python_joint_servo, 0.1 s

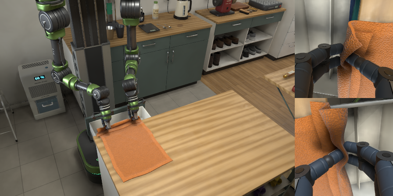R joints -27 -14 112 -16 -69 -150, 381 -89 831, -12 0 -99, -99 1 12, 0, tips 0 -8 142, 12 8 143, -12 10 144. L joints -27 -15 113 -15 -68 -152, 379 90 832, -12 0 -99, 99 -1 -12, 1, tips 0 9 142, 12 -8 143, -12 -9 144. Torso joints 683. Base. Camera 1425 -376 1901, -69 37 -62, 46 89 2
right.servo_j([-0.475, -0.245, 1.954, -0.278, -1.201, -2.625])
right.gripper.move(0.000)
right.move_thumb(0.000, -0.008, 0.142)
right.move_index(0.012, 0.008, 0.143)
right.move_middle(-0.012, 0.010, 0.144)
left.servo_j([-0.473, -0.255, 1.964, -0.268, -1.191, -2.645])
left.gripper.move(0.001)
left.move_thumb(0.000, 0.009, 0.142)
left.move_index(0.012, -0.008, 0.143)
left.move_middle(-0.012, -0.009, 0.144)
torso.move(0.683)
base.move(0.000, 0.000, 0.000)

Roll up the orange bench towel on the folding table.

right.servo_j([-0.411, -0.127, 1.862, -0.160, -1.385, -2.722])
right.move_thumb(0.000, 0.015, 0.128)
right.move_index(0.012, -0.009, 0.135)
right.move_middle(-0.012, -0.009, 0.135)
left.servo_j([-0.408, -0.134, 1.869, -0.150, -1.375, -2.740])
left.gripper.move(0.000)
left.move_thumb(0.000, -0.014, 0.128)
left.move_index(0.012, 0.009, 0.135)
left.move_middle(-0.012, 0.009, 0.135)
